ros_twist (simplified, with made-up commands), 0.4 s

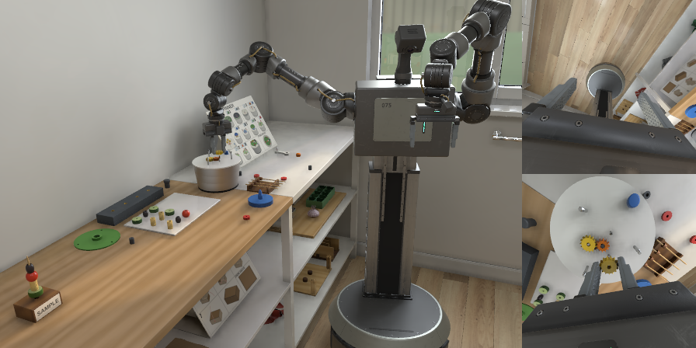R 127 -727 163, 0 0 -100, -53 85 0, 31. L 453 56 300, 0 0 -100, 0 -100 0, 110. Base. Camera 1943 -207 743, -92 -18 -34, -17 98 -4

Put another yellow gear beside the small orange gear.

right_twist: {linear: {x: -0.001, y: 0.000, z: -0.025}, angular: {x: 0.00, y: 0.00, z: 0.00}}
right_gripper: {position: 0.000}
left_twist: {linear: {x: 0.000, y: 0.000, z: 0.000}, angular: {x: 0.00, y: 0.00, z: 0.00}}
left_gripper: {position: 0.110}
cmd_vel: {linear: {x: 0.000, y: 0.000}, angular: {z: 0.000}}
